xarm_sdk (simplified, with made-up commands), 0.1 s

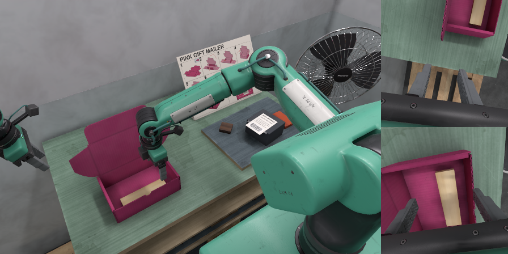R 581 55 122, 1 -1 -100, -100 -1 -1, 91. L 670 363 264, 4 -31 -95, -100 -3 -3, 44. Base. Camera 5 256 866, 63 -37 -68, -52 -85 -2
right.set_servo_cartesian([581.3, 55.3, 121.6, -179.4, -0.4, -89.2])
right.set_gripper_position(702)
left.set_servo_cartesian([669.6, 363.1, 263.7, -177.9, -18.1, -89.1])
left.set_gripper_position(336)
base.move(0.0, 0.0, 0.0)

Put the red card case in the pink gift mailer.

right.set_servo_cartesian([586.2, -9.4, 129.7, -180.0, -0.4, -89.2])
right.set_gripper_position(818)
left.set_servo_cartesian([669.8, 362.4, 263.9, -177.9, -18.0, -89.1])
base.move(0.1, -0.1, 0.0)
